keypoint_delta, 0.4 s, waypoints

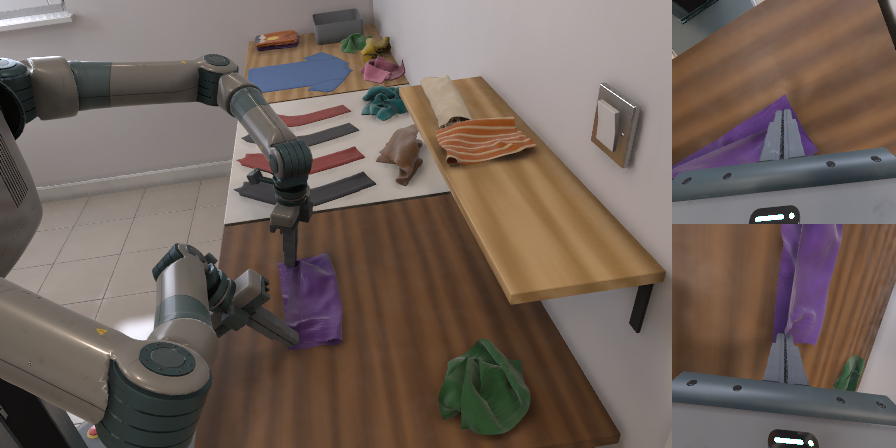R -170 746 727, 56 82 14, 82 -57 8, 2. L -187 748 972, -16 99 4, 25 0 97, 2. Base. Camera 1528, -6 56 82, 99 11 0

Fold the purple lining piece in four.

R500500500504497500496502500 L503491500501500503499500495 B500500500
